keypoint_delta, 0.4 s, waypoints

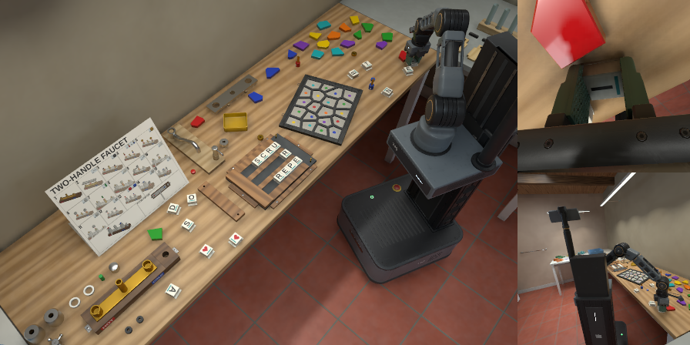R 704 1397 1612, 0 100 1, 96 0 26, 33. Base. Camera 1419, -1 82 57, 100 1 0

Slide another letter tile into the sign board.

R496475496509499504489499497 B500500500
